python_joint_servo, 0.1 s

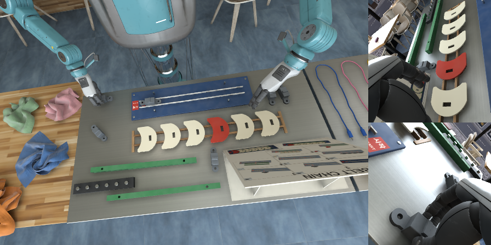R joints -25 63 -22 125 4 -42 54, 283 -310 26, 0 -1 -100, 99 16 0, 24, tips 15 26 124, 21 65 126, 4 66 125. L joints 40 69 -48 88 103 -55 -52, 452 384 153, 0 0 -100, -59 81 -1, 96, tips 15 12 123, 21 -106 124, 4 -106 125. Torso joints 438. Base. Camera 755 119 736, -38 -5 -93, 11 99 -10
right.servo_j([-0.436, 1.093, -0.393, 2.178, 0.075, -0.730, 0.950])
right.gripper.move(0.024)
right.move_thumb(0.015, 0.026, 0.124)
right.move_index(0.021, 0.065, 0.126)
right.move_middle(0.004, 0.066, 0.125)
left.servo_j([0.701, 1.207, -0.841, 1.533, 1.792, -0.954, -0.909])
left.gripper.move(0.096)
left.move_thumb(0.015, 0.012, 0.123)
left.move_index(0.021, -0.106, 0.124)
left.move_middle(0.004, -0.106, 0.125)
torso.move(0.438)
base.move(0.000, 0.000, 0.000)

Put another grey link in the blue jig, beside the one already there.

right.servo_j([-0.437, 1.094, -0.392, 2.180, 0.076, -0.731, 0.951])
right.gripper.move(0.007)
right.move_thumb(0.018, 0.052, 0.115)
right.move_index(0.020, 0.048, 0.119)
right.move_middle(0.005, 0.057, 0.121)
